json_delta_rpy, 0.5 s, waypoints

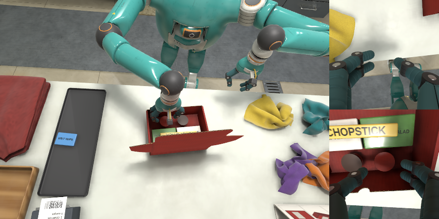R 585 -28 71, 1 1 -100, 28 -96 -1, 58, tips 0 -38 145, 12 37 147, -12 37 147. L 416 226 136, 5 0 -100, -1 -100 0, 34, tips 0 26 145, 12 -25 146, -12 -25 147. Base. Camera 883 -28 742, -44 -2 -90, -18 98 7

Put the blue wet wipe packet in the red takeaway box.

{"right": {"position": {"x": -10.2, "y": -114.0, "z": 43.3}, "rotation": {"roll": 0.0, "pitch": 0.5, "yaw": -32.0}, "thumb": {"thumb_x": 0.0, "thumb_y": -0.3, "thumb_z": 0.0}, "index": {"index_x": 0.0, "index_y": 0.4, "index_z": 0.0}, "middle": {"middle_x": 0.0, "middle_y": 0.6, "middle_z": 0.0}}, "left": {"position": {"x": 0.2, "y": 0.4, "z": 0.1}, "rotation": {"roll": 0.1, "pitch": -0.1, "yaw": 0.1}, "thumb": {"thumb_x": 0.0, "thumb_y": 0.1, "thumb_z": 0.0}, "index": {"index_x": 0.0, "index_y": -0.3, "index_z": 0.1}, "middle": {"middle_x": 0.0, "middle_y": -0.2, "middle_z": 0.2}}, "base": {"forward": 0.1, "left": 0.1, "turn_left": 0.0}}
